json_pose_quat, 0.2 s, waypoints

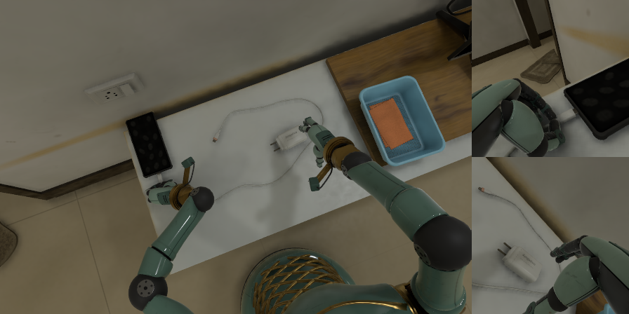R 439 -136 98, 0 0 -100, 100 0 0, 81, tips 13 -10 103, 18 89 104, 3 90 105. L 501 249 -2, 47 0 -88, 0 -100 0, 0, tips 15 -30 91, 16 -43 92, 6 -36 60. Camera 306 102 917, 20 -7 -98, -36 -93 -1
{"right": {"position": [0.439, -0.136, 0.098], "rotation": [0.000, -0.707, -0.707, 0.001], "gripper": 0.081, "thumb": [0.013, -0.010, 0.103], "index": [0.018, 0.089, 0.104], "middle": [0.003, 0.090, 0.105]}, "left": {"position": [0.501, 0.249, -0.002], "rotation": [0.000, 0.970, -0.001, 0.244], "gripper": 0.000, "thumb": [0.015, -0.030, 0.091], "index": [0.016, -0.043, 0.092], "middle": [0.006, -0.036, 0.060]}}

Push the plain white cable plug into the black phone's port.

{"right": {"rotation": [0.001, -0.707, -0.707, 0.001]}, "left": {"position": [0.502, 0.249, -0.002], "thumb": [0.016, -0.038, 0.087], "index": [0.018, -0.034, 0.086], "middle": [0.006, -0.036, 0.057]}}
